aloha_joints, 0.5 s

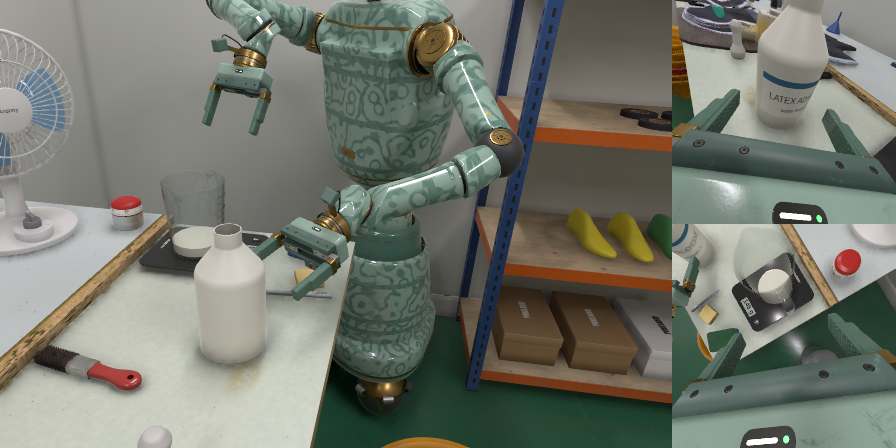R joints 119 6 -105 96 -124 74 -132, 542 75 239, 47 22 -85, 44 -90 1, 110. L joints 43 59 -55 91 -14 -43 -71, 651 433 88, 95 18 -26, 19 -98 -1, 110. Torso joints 257. Camera 985 1006 495, -56 -71 -43, -80 60 4
[0.751, 1.021, -0.964, 1.580, -0.249, -0.744, -1.246, 1.00, 2.082, 0.113, -1.824, 1.667, -2.161, 1.296, -2.298, 1.00, 0.257]

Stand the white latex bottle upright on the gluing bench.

[0.673, 1.180, -0.928, 1.852, -0.138, -0.895, -1.217, 1.00, 2.119, 0.132, -1.807, 1.706, -2.138, 1.322, -2.300, 1.00, 0.257]
